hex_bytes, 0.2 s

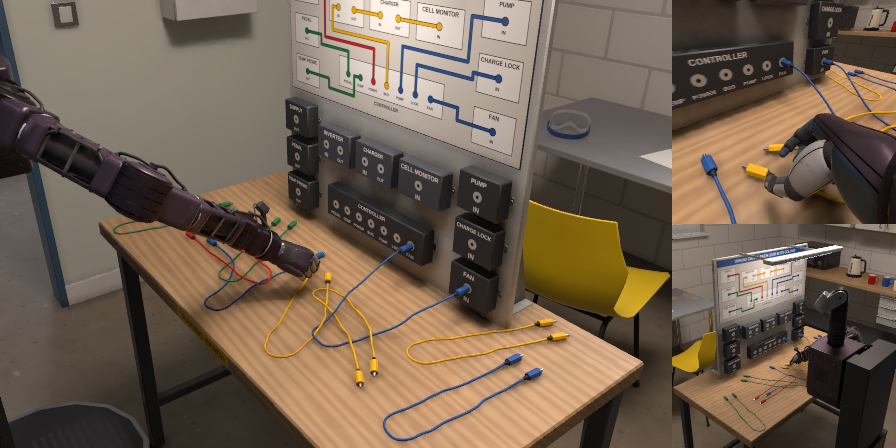R -66 726 1237, 19 77 61, 94 5 -35, 15, tips 13 20 105, 13 59 106, 6 36 62, -9 33 55, -18 33 50. Base. Camera 1568, 0 45 89, 100 0 0

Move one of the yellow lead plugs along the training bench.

8238089297CD8077A7CDF800800800800800800800800800800800800800800800800800800
